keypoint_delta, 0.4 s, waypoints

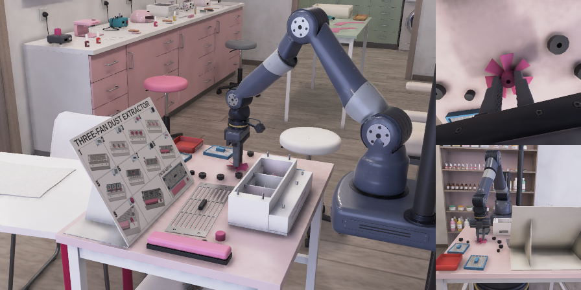R 78 694 1679, 1 100 0, -34 0 -94, 21. Base. Camera 718, 1 35 94, 100 -2 0

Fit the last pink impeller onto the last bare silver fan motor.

R506427476497500493503500511 B500500500
